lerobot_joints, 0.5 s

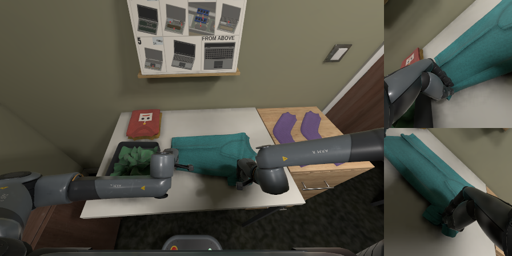R joints 81 80 -116 133 -157 48 -81, 384 -210 31, -5 -1 -100, 100 8 -5, 0, tips 16 37 121, 23 44 123, 6 48 124, -13 47 121. L joints 36 53 -80 126 8 -78 94, 436 78 30, -5 -1 -100, -100 -5 5, 0, tips 16 -36 124, 24 -51 125, 6 -50 125, -13 -48 121. Torso joints 739. Base. Head 0 49. Camera 128 0 641, 66 0 -75, 0 -100 0
{"right_j1.pos": 80.6, "right_j2.pos": 80.1, "right_j3.pos": -116.2, "right_j4.pos": 132.8, "right_j5.pos": -157.4, "right_j6.pos": 48.2, "right_j7.pos": -81.4, "right_grip.pos": 0, "right_thumb_x.pos": 16.1, "right_thumb_y.pos": 37.1, "right_thumb_z.pos": 121.5, "right_index_x.pos": 23.3, "right_index_y.pos": 44.5, "right_index_z.pos": 122.8, "right_middle_x.pos": 5.6, "right_middle_y.pos": 48.0, "right_middle_z.pos": 124.4, "right_ring_x.pos": -12.6, "right_ring_y.pos": 47.4, "right_ring_z.pos": 121.2, "left_j1.pos": 35.7, "left_j2.pos": 52.8, "left_j3.pos": -79.8, "left_j4.pos": 126.0, "left_j5.pos": 8.5, "left_j6.pos": -77.8, "left_j7.pos": 93.9, "left_grip.pos": 0, "left_thumb_x.pos": 16.2, "left_thumb_y.pos": -36.4, "left_thumb_z.pos": 123.8, "left_index_x.pos": 23.8, "left_index_y.pos": -50.8, "left_index_z.pos": 125.0, "left_middle_x.pos": 5.6, "left_middle_y.pos": -50.3, "left_middle_z.pos": 125.0, "left_ring_x.pos": -12.6, "left_ring_y.pos": -47.8, "left_ring_z.pos": 120.9, "t1.pos": 738.6, "forward.pos": 0.0, "left.pos": 0.0, "turn_left.pos": 0.0, "pan.pos": 0.0, "tilt.pos": 48.7}

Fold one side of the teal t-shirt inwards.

{"right_j1.pos": 80.5, "right_j2.pos": 80.7, "right_j3.pos": -116.5, "right_j4.pos": 133.5, "right_j5.pos": -157.4, "right_j6.pos": 48.6, "right_j7.pos": -81.2, "right_grip.pos": 0, "right_thumb_x.pos": 21.2, "right_thumb_y.pos": 65.3, "right_thumb_z.pos": 108.1, "right_index_x.pos": 22.3, "right_index_y.pos": 28.4, "right_index_z.pos": 113.7, "right_middle_x.pos": 5.6, "right_middle_y.pos": 37.0, "right_middle_z.pos": 118.3, "right_ring_x.pos": -12.1, "right_ring_y.pos": 47.4, "right_ring_z.pos": 121.2, "left_j1.pos": 35.7, "left_j2.pos": 52.5, "left_j3.pos": -79.9, "left_j4.pos": 125.9, "left_j5.pos": 8.4, "left_j6.pos": -78.1, "left_j7.pos": 94.0, "left_grip.pos": 0, "left_thumb_x.pos": 21.5, "left_thumb_y.pos": -73.3, "left_thumb_z.pos": 105.2, "left_index_x.pos": 21.7, "left_index_y.pos": -27.4, "left_index_z.pos": 112.9, "left_middle_x.pos": 5.6, "left_middle_y.pos": -39.1, "left_middle_z.pos": 118.8, "left_ring_x.pos": -13.1, "left_ring_y.pos": -48.1, "left_ring_z.pos": 120.8, "t1.pos": 738.6, "forward.pos": 0.0, "left.pos": 0.0, "turn_left.pos": 0.0, "pan.pos": 0.0, "tilt.pos": 48.7}
